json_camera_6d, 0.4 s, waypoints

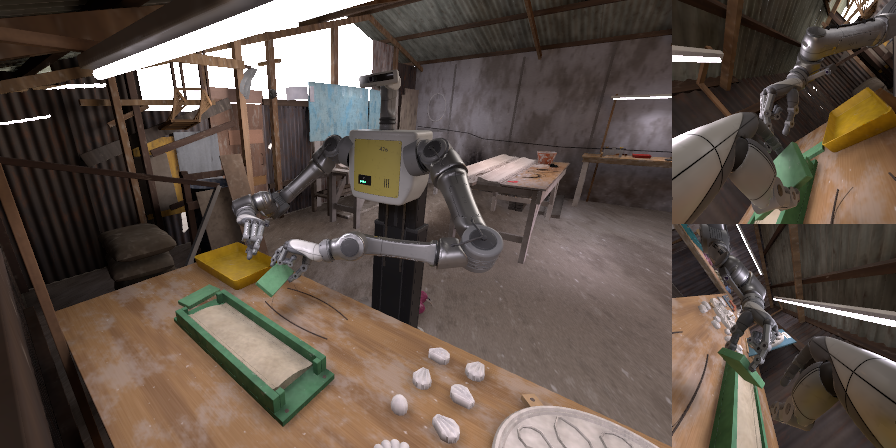R -252 87 909, 1 90 -44, 53 -38 -76, 14, tips 15 29 134, 16 72 135, 7 47 80, -11 43 71. L -158 138 897, -60 74 31, 77 63 -2, 33, tips 13 -17 134, 15 -85 135, 7 -49 67, -11 -47 61. Base. Camera 1382, 0 -94 -33
{"right": {"position": [-0.252, 0.087, 0.909], "rotation": [0.847, 0.226, 0.480, 0.531, -0.382, -0.756], "gripper": 0.014, "thumb": [0.015, 0.029, 0.134], "index": [0.016, 0.072, 0.135], "middle": [0.007, 0.047, 0.080], "ring": [-0.011, 0.043, 0.071]}, "left": {"position": [-0.158, 0.138, 0.897], "rotation": [0.209, -0.229, 0.951, 0.772, 0.635, -0.017], "gripper": 0.033, "thumb": [0.013, -0.017, 0.134], "index": [0.015, -0.085, 0.135], "middle": [0.007, -0.049, 0.067], "ring": [-0.011, -0.047, 0.061]}, "base": [0.000, 0.000, 0.000]}

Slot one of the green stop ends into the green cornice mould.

{"right": {"position": [-0.238, 0.088, 0.897], "rotation": [0.835, 0.198, 0.513, 0.537, -0.493, -0.684], "gripper": 0.014, "thumb": [0.015, 0.029, 0.134], "index": [0.016, 0.072, 0.135], "middle": [0.007, 0.047, 0.081], "ring": [-0.010, 0.043, 0.072]}, "left": {"position": [-0.178, 0.134, 0.893], "rotation": [0.412, -0.163, 0.897, 0.597, 0.792, -0.131], "gripper": 0.018, "thumb": [0.021, -0.057, 0.122], "index": [0.021, -0.045, 0.123], "middle": [0.007, -0.049, 0.068], "ring": [-0.011, -0.046, 0.060]}, "base": [0.000, 0.000, 0.000]}
